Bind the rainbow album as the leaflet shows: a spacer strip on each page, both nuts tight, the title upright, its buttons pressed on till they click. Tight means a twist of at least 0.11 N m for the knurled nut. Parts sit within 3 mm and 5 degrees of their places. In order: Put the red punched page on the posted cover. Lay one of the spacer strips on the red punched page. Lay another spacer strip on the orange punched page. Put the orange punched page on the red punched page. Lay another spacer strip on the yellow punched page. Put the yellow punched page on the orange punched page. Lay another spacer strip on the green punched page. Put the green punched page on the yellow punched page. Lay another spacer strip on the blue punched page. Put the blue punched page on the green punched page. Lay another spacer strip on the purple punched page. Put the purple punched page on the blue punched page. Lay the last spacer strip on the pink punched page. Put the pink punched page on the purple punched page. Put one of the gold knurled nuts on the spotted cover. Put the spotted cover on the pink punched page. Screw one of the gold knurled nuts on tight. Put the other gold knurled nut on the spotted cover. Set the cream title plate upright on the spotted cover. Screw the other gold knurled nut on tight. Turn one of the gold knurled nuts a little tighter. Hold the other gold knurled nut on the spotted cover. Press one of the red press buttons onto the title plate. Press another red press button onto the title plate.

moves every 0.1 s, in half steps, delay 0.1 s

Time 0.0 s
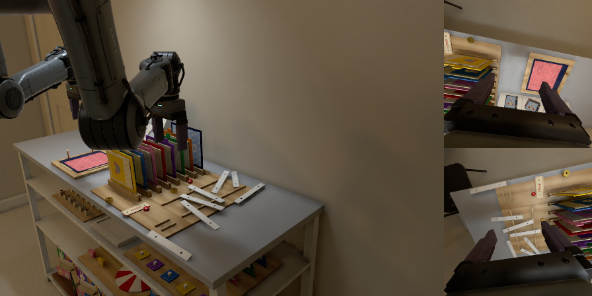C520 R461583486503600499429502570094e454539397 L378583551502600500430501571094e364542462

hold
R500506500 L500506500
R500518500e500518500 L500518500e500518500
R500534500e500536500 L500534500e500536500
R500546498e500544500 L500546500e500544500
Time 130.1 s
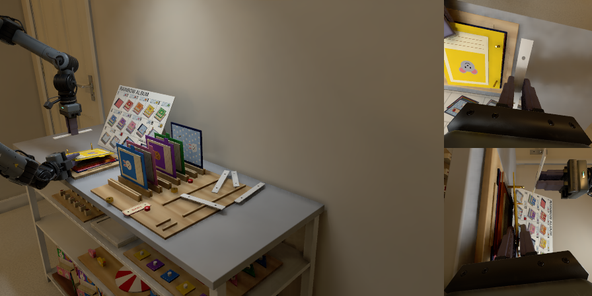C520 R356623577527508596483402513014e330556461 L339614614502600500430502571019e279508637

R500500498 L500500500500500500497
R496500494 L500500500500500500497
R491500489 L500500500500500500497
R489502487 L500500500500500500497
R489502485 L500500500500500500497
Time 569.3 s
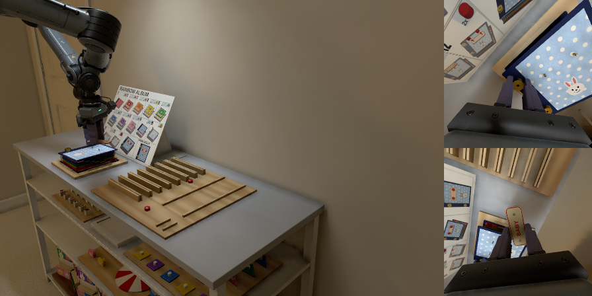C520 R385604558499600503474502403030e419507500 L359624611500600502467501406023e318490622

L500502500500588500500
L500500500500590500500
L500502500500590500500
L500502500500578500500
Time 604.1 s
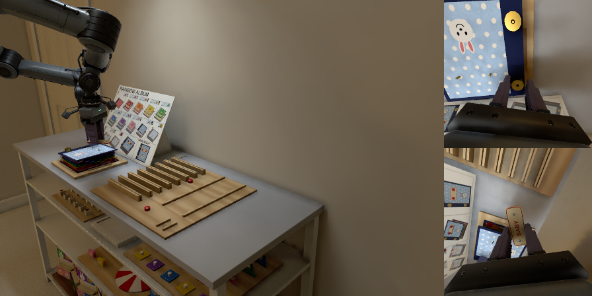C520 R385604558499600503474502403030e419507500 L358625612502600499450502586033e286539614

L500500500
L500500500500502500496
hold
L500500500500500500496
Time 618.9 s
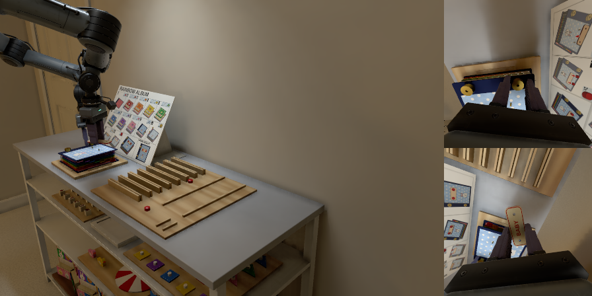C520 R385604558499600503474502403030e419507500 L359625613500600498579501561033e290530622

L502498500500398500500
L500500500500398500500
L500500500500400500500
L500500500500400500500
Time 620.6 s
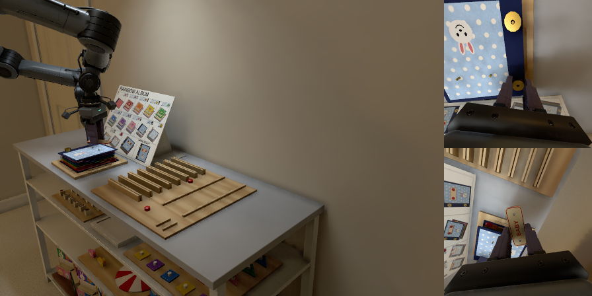C520 R385604558499600503474502403030e419507500 L358625612501600499451501587022e286539614

L500500500500500500496
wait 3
L500500500500510500500
L500500500500522500500
L500500500500528500500
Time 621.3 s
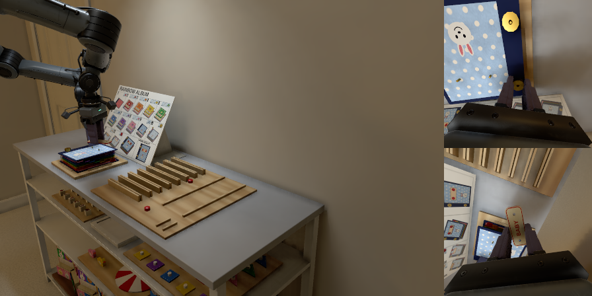C520 R385604558499600503474502403030e419507500 L358625612501600499458501591022e286538614

L500500500500528500500
L500500500500526500500
L500500500500526500500
L500500500500528500500
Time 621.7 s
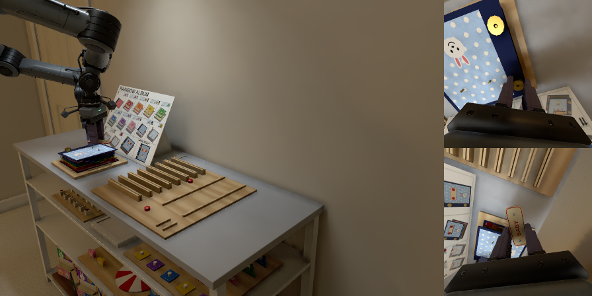C520 R385604558499600503474502403030e419507500 L358625613501600499478501598022e287537616

L502500500500528500500
L502500500500526500500
L502500500500526500500
L502500500500526500500
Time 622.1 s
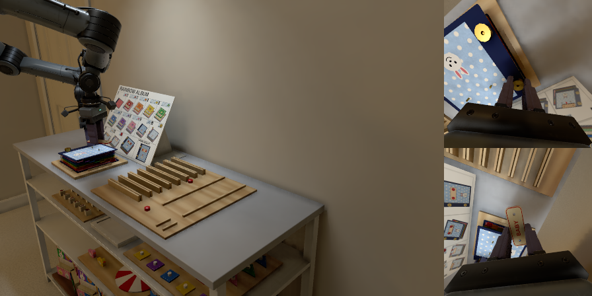C520 R385604558499600503474502403030e419507500 L358625613501600499499501600022e287536617

L502500500500526500500
L502500500500526500500
L502500500500528500500
L502500498500528500500
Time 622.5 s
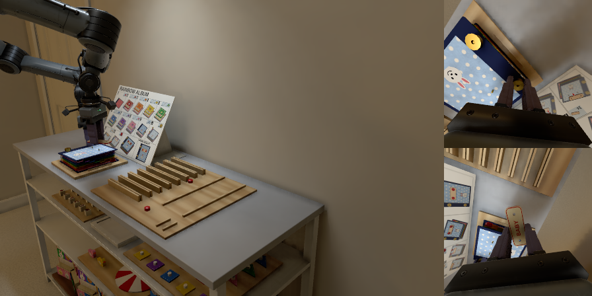C520 R385604558499600503474502403030e419507500 L358625613501600498520501598022e288535618

L502500498500526500500
L502500498500526500500
L502500498500526500500
L502500500500528500500
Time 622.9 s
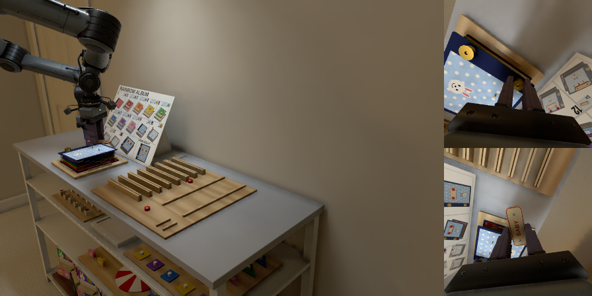C520 R385604558499600503474502403030e419507500 L359625613500600498539501592022e289533619

L502500500500528500500
L500500500500526500500
L500500500500526500500
L502500500500526500500
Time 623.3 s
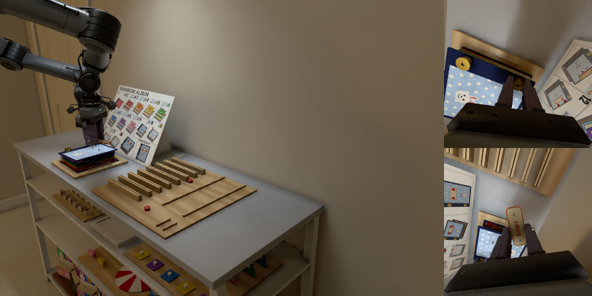C520 R385604558499600503474502403030e419507500 L359625613500600498558501582022e289532620

L502500500500526500500
L502500500500526500500
L502500500500528500500
L500500500500528500500
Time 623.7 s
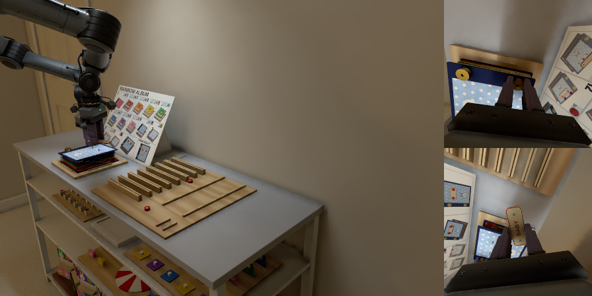C520 R385604558499600503474502403030e419507500 L359625613500600498572501570022e290531621

L500500500500526500500
L500500500500526500500
L502500500500526500500e507488507
L502500500500526500500
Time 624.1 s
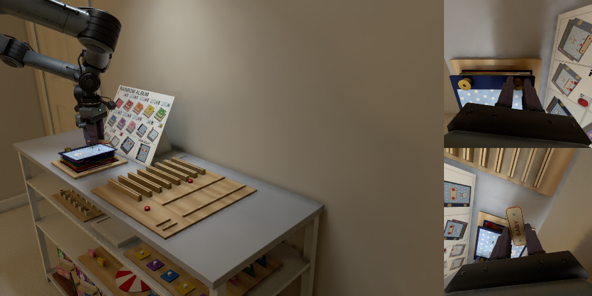C520 R385604558499600503474502403030e419507500 L359625613499600498586501551022e291529623

L502500500500526500500
L500500500500528500500
L500500500500528500500
L500500500500526500500
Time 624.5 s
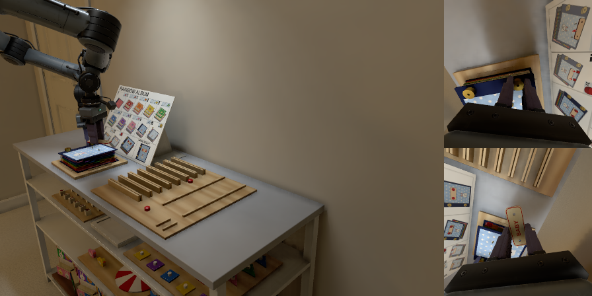C520 R385604558499600503474502403030e419507500 L360625613499600499595501532022e292527624

L500500500500526500500
L500500500500526500500
L500500500500526500500
L500500500500528500500
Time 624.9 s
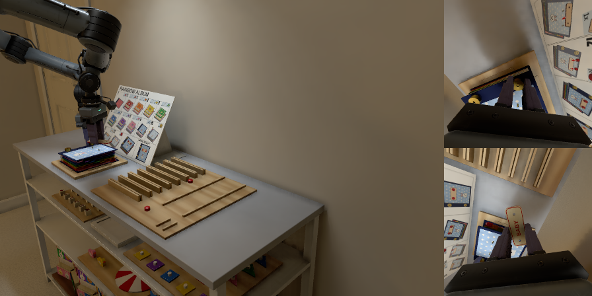C520 R385604558499600503474502403030e419507500 L360625613499600499599501512022e292526625

L500500500500528500500
L500500498500526500500
L500500498500526500500
L500500498500526500500
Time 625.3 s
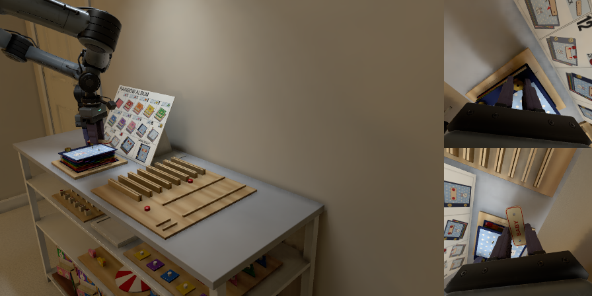C520 R385604558499600503474502403030e419507500 L360625612499600499600501491022e293524625

L500500498500526500500
L500500500500528500500
L500500500500528500500
L498500500500526500500
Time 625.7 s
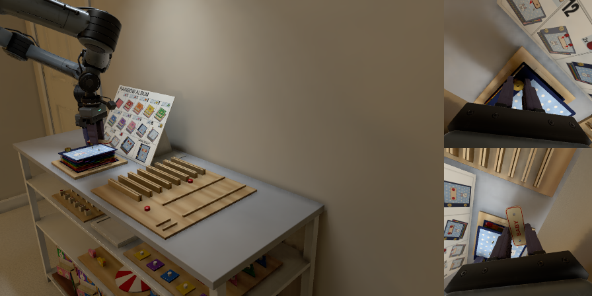C520 R385604558499600503474502403030e419507500 L360625612499600500595501470022e294523626

L498500500500526500500
L498500500500526500500
L500500500500526500500
L500500500500528500500
